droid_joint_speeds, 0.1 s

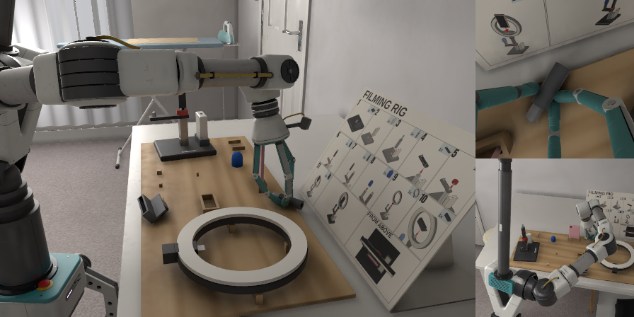R joints 122 29 -109 68 -89 79 -18, 783 -174 23, 21 -15 -97, -56 -83 0, 14, tips 0 -29 199, 4 3 200, -6 3 200. Torso joints 141. Base. Camera 707 -1001 476, -3 92 -39, 100 4 0

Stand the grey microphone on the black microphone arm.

[0.04, 0.00, 0.02, -0.01, 0.02, 0.05, -0.02, 0.78, 0.000, 0.141, -0.062, -0.153, -0.093, -0.131, 0.158, -0.095, -0.130, 0.000, 0.000, 0.000, 0.00]
